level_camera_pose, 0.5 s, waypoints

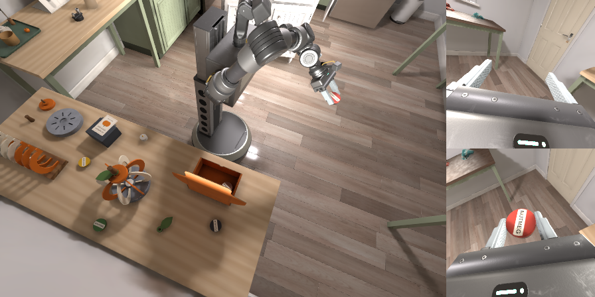R 506 649 569, 65 56 -51, -61 0 -79, 55. L 631 878 1095, 53 7 -85, -84 -8 -53, 110. Base. Camera 1017, 4 90 43, 100 -5 0
R627662392565556449439500421055 L658720524553507415416492447110 B500500500

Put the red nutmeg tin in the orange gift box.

R626662392566556449439500421049 L657719523553507415416492447110 B540499471
